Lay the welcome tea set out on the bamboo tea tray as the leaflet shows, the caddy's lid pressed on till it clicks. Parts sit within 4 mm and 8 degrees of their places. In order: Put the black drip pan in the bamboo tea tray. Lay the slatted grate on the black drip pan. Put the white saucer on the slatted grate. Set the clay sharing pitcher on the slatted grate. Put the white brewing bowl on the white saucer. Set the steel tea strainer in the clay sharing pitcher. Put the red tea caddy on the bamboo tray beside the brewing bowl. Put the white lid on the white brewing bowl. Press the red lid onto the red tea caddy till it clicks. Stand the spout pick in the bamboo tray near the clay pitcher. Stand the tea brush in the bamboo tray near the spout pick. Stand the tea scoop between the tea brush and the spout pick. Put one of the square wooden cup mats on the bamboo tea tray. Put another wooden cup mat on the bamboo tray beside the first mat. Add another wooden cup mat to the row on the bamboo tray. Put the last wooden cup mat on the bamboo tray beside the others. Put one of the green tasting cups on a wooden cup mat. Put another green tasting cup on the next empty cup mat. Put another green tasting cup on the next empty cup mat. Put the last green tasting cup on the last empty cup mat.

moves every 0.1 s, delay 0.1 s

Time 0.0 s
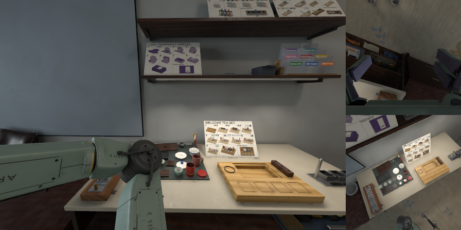C513 R419582260500600500408500461120e479550321 E478513

hold
R500497500
R500490500e500491500
R500482500e500482500
R500478500e500477500
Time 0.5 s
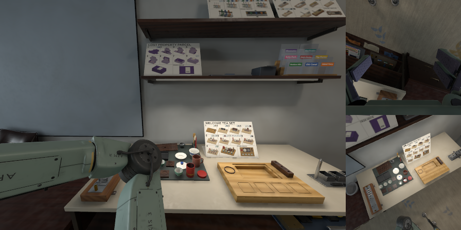C513 R419581260500600500408500461120e479551320 E478513

R500480500e500479500
R500485500e500483501
hold
hold
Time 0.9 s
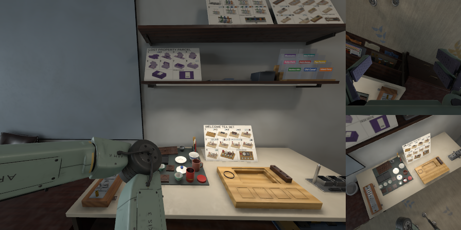C513 R418582260500600500408500461120e479551321 E478513

hold
hold
R500499500
B501500499
B506497496
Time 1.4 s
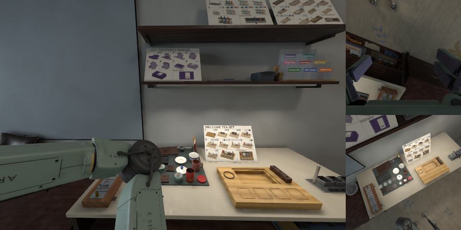C513 R418582260500600500408500461120e479551321 E478513

B516494489
B526489482
B536485475
B545480468
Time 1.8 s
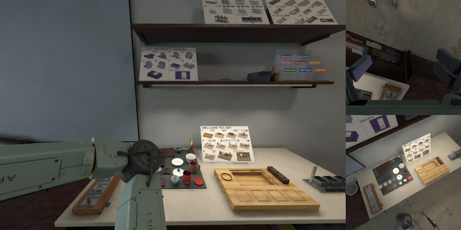C513 R419582260500600500408500461120e478550318 E478513

B552478463
B558475459
B562473456
B565471454
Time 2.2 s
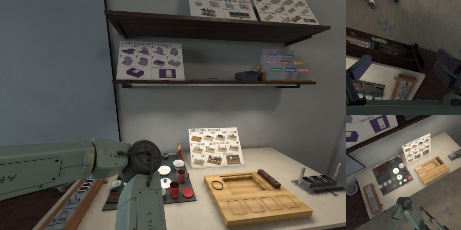C513 R419582260500600500408500461120e477551317 E478513

B565470453
B565470453
B562472456
B559474458
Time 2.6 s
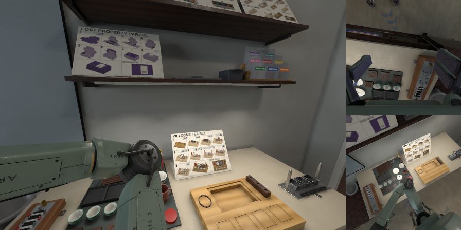C513 R419582260500600500408500461120e477551316 E478513

B553477463
B546480467
B538484473
B529488479
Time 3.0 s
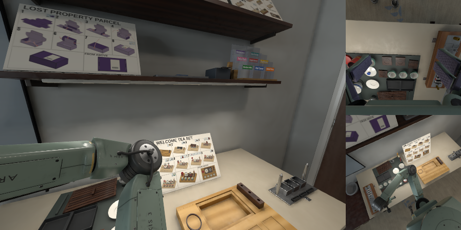C513 R418582260500600499408500461120e478551318 E478513

B520492486
B509496493
hold
hold
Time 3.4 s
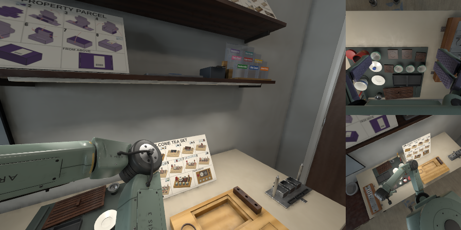C513 R419582260500600499408500461120e479551320 E478513

hold
hold
hold
hold
E502505
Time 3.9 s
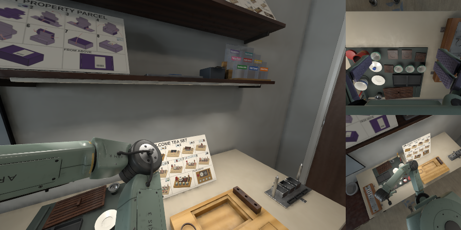C513 R418582260500600500408500461120e479551321 E478513

E508527
E518559
E529593
E535614
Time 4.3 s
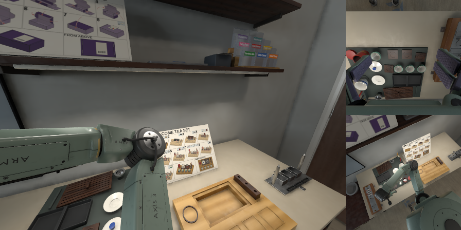C520 R420579263500600500406500465120e482547321 E480520

E536615
E530596
E519562
hold
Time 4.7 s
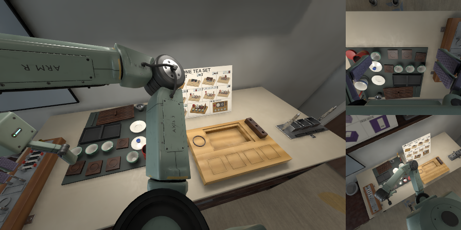C546 R426568277500600500402500478120e496537326 E488546

hold
hold
hold
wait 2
R498506509500500500460
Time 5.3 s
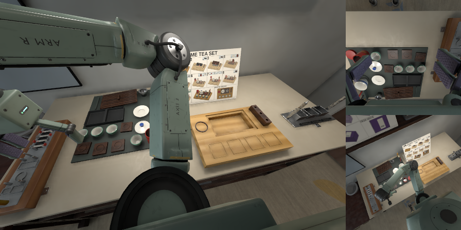C550 R427567280500600500402500480120e498535327 E489550

R495512520500500500460
R491520533500500500460
R489524541500500500460
R488527546500500500460e509520508
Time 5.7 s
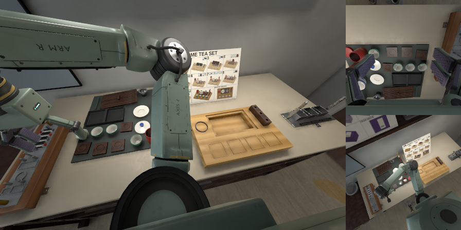C550 R425571287500600500402500480107e499540329 E489550

R488529548500500500460e513509503
R487530550501500500460e512507502
R487528548501500501460
R487528548501500501461
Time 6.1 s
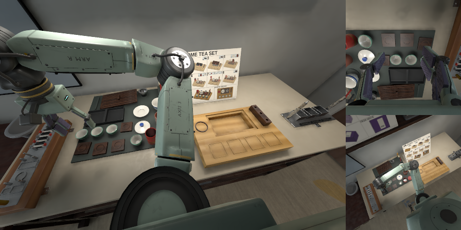C550 R420583306501600499402501480071e503546332 E489550

R487529549
R487529549
R487529549
R487529548
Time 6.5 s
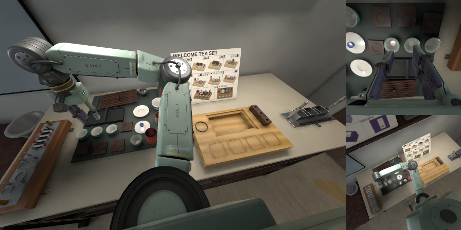C550 R414595326501600499402500480034e502553334 E489550

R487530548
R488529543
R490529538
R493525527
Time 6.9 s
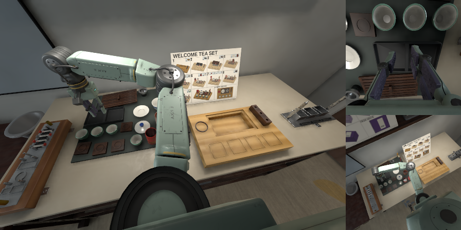C550 R409607345501600499402500480032e498560336 E489550

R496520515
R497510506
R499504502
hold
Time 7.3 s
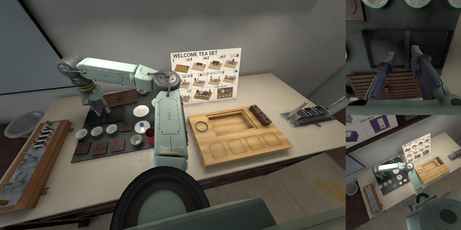C550 R407615353500600500402500480032e495565336 E489550

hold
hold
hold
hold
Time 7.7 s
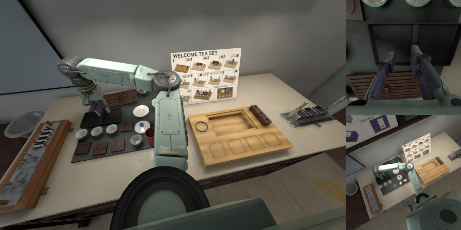C550 R407615353500600500402500480032e496565336 E489550

R498490499
R495482497
R486486490
R479498484
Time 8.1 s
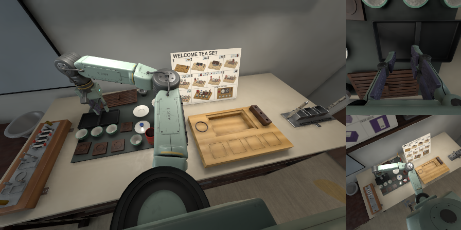C550 R406612352500600500402500480032e495563336 E489550

R481510486500499500500
R489515493
R496512497
R499504499
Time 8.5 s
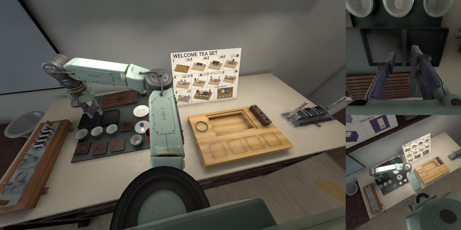C550 R400614348500600500402500479032e489564336 E489550

hold
hold
R500510500
R500520500
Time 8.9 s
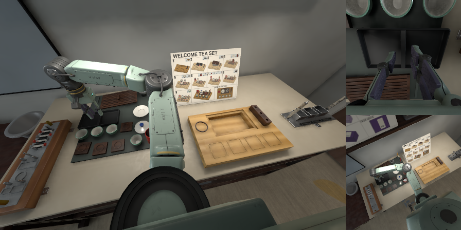C550 R400615347500600500402500479032e489564336 E489550

R500524500
R501519501
R500511500
hold
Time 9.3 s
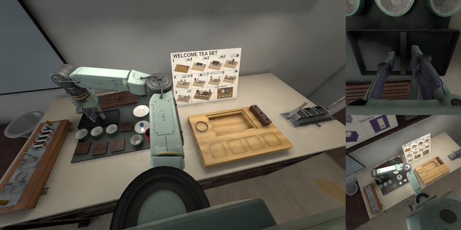C550 R400623347500600500402500479032e489568336 E489550

R500500500
R500499500500500500468
hold
R500500500
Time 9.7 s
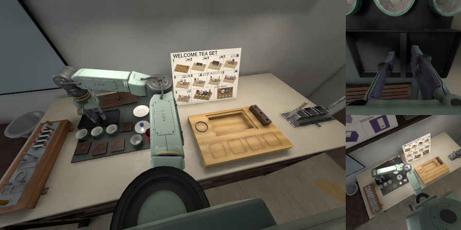C550 R400624347500600500402500479030e489568336 E489550

hold
hold
hold
hold
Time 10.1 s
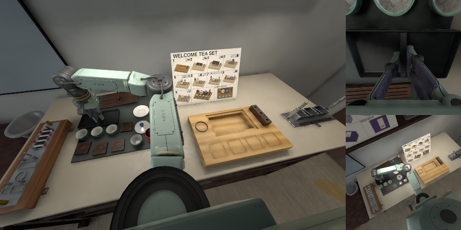C550 R400624347500600500402500479012e489568336 E489550

hold
hold
hold
R501490500
R503478500
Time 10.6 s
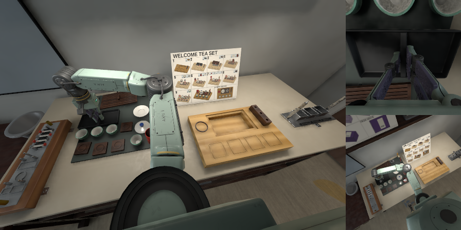C550 R400624347500600500402500479011e489568336 E489550

R511465500500503500500
R521460499500507500500
R535462499500513500500
R545469498500517500500
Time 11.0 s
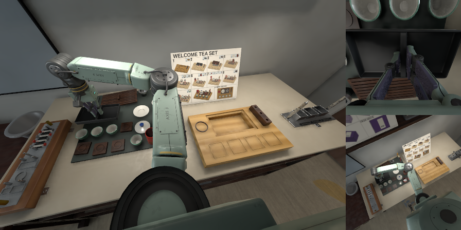C550 R406610347499600501401499486011e493562336 E489550

R552476497499521499500
R555483497499523499500
R556489497499525499500
R558492498499527500500
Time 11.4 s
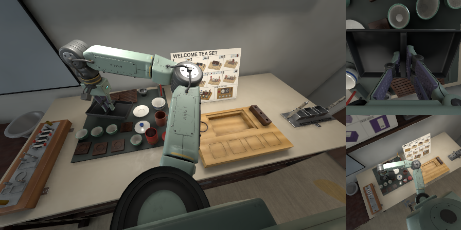C550 R427601346500600501401500516011e512556334 E489550

R558495497499529500500
R557497497499530500500
R555499497499531499500
R552500498499530499500
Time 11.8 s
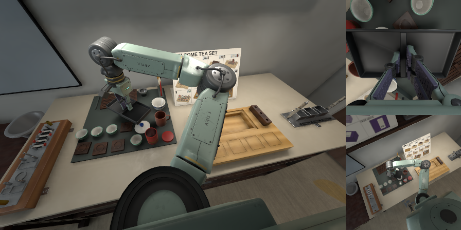C550 R450599345499600500416499554011e535554327 E489550

R551502498500530499500e544501473
R551502497500529500500
R551502497500529500500
R549502498499529500500
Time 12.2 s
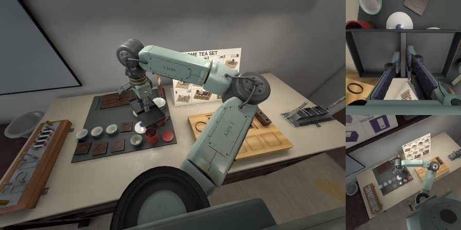C550 R471600344499600501445499584011e553555316 E489550

R548503498499530499500
R548503498499529499500
R549502498500530499500
R548501497500529500500
